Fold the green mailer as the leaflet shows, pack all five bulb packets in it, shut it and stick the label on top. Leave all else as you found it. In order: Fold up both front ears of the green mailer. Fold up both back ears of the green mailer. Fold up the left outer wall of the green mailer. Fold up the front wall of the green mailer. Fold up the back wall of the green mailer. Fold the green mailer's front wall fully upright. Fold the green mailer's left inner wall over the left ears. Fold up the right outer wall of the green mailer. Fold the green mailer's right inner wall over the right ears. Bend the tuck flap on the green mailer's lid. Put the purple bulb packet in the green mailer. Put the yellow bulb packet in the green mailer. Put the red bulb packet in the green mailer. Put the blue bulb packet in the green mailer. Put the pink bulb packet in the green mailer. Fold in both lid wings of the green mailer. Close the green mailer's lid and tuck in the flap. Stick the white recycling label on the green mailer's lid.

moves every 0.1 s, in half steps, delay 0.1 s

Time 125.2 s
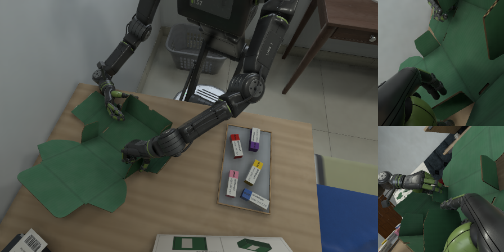C563 R438688367593510464466482408096t515488623i524605624m506606625r491540566l479539560e444670464 L454684303469585458580500440040t515481625i524426626m506426625r490460566l479461560e547635351

Lt500495500i500506500m500505500
Lt500495500i500506500m500505500
Lt500495500i500506500m500505500
Lt500495500i500506500m501505500
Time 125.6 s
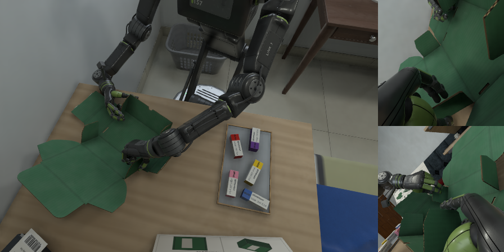C563 R438688367593510464466482408096t515488623i524605624m506606625r491540566l479539560e444670464 L454684303469585458580500440027t515475625i524433626m506432625r490460566l479461560e547635351

Lt500495500i500506500m501505500
Lt500495500i500506500m500505500
Lt500495500i500506500m500505500
Lt500494500i500506500m500505500
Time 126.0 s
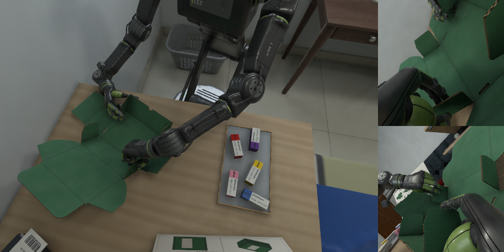C563 R438688367593510464466482408096t515488623i524605624m506606625r491540566l479539560e444670464 L454684303469585458580500440015t515469625i524440626m506438625r490460566l479461560e547635351

Lt500494500i500506500m500505500
Lt500494500i500506500m500505500
Lt500494500m500505500
Lt500494500m500505500
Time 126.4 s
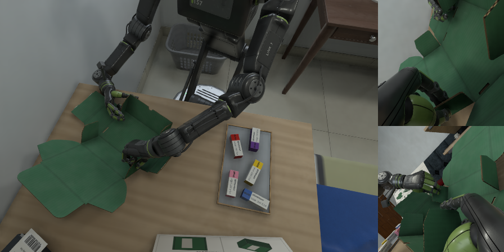C563 R438688367593510464466482408096t515488623i524605624m506606625r491540566l479539560e444670464 L454684303469585458580500440002t515463625i524447626m506444625r490460566l479461560e547635351

Lt500494498i499505498m500502499
Lt502485494i498510496m499505497r500500497l500499498
Lt503476489i496514494m499509494l500500497
Lt503474488i496514494m499510494r500500497
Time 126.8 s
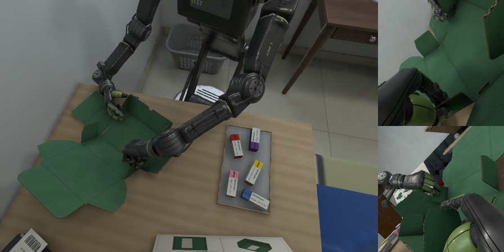C563 R438689367593510464466482408096t515488623i524605624m506606625r491540566l479539560e444670464 L455684303469585458580500440000t515461625i525448626m506447625r490460565l479461559e547635351

Lt503474488i495515493r500500497l501500498
Lm499510495r500500497l501499498
Lt503475489r500500497l501499498
Li499516494r500500497l500500498
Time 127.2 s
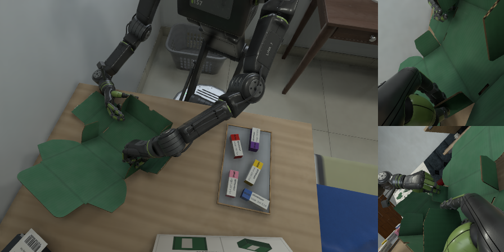C563 R438688367593510464466482408096t515488623i524605624m506606625r491540566l479539560e444670464 L454684303469585458580500440000t514460624i520448626m506448624r490460561l479460555e547635351

R502480501 Ll500500498
R501454503 Lr500499497l500500498
R499438502
R501436503 Lt501473488i493512495m499508496l500499498
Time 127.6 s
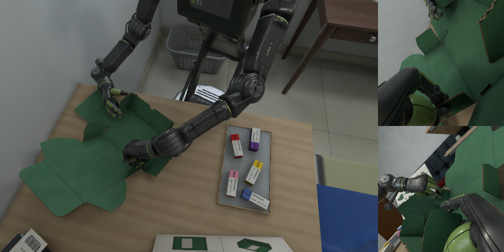C563 R438683367593510464466482408096t515488623i524605624m506606625r491540566l479539560e444670466 L454684303469585458580500440000t517462625i527450625m507449624r490460558l479460553e547635351

R501444503498500504500
R502452501495500506500t500501501i500499500m500499500 Lr499499499
R502464501488498512500i500499500
R502476501479496519500
